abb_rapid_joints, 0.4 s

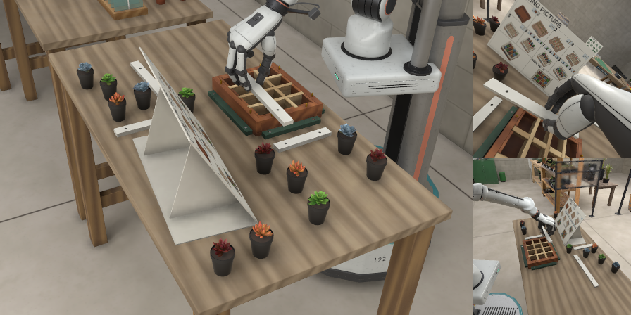R joints -42 5 113 -35 34 32, 513 371 128, 0 1 -100, 94 35 0, 22, tips 21 41 177, 34 85 179, 9 85 178, -14 60 79, -31 59 72. Torso joints 457. Base. Camera 750 1745 914, -11 -79 -60, -99 13 1
MoveAbsJ [-42.0,4.8,113.1,-34.9,33.9,32.3], vmax, fine, tool0;
g_MoveTo 22.4;
Set_thumb [20.7,41.3,176.9];
Set_index [33.6,84.8,178.7];
Set_middle [9.0,85.3,177.5];
Set_ring [-14.2,60.4,79.5];
Set_little [-31.0,59.5,72.0];
Set_torso [456.8];
Set_base [0.0,0.0,0.0];

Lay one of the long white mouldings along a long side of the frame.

MoveAbsJ [-31.2,4.6,115.1,-24.3,28.3,17.2], vmax, fine, tool0;
g_MoveTo 7.7;
Set_thumb [23.0,60.8,171.7];
Set_index [31.8,74.1,175.4];
Set_middle [8.2,77.8,174.1];
Set_ring [-14.4,60.8,79.1];
Set_little [-30.3,59.2,72.8];
Set_base [0.0,-0.1,0.0];
